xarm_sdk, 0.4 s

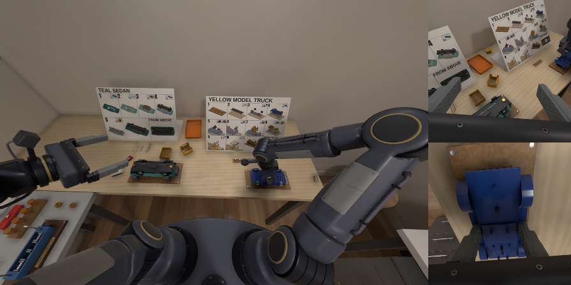R 372 -248 844, 0 -34 -94, 100 -1 0, 53. L 291 304 1144, 71 -55 -44, -66 -74 -13, 110. Base. Camera 48 2 1496, 63 2 -78, 3 -100 0
right.set_servo_cartesian([372.0, -248.1, 843.9, 179.7, 19.6, 89.6])
right.set_gripper_position(411)
left.set_servo_cartesian([291.0, 304.4, 1144.4, -163.3, -62.4, -56.3])
left.set_gripper_position(850)
base.move(0.0, 0.0, 0.0)

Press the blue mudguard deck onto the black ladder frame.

right.set_servo_cartesian([371.0, -248.2, 841.3, 179.9, 19.5, 89.6])
right.set_gripper_position(505)
left.set_servo_cartesian([291.0, 304.4, 1144.2, -163.1, -62.4, -56.5])
base.move(-0.1, 0.0, 0.0)
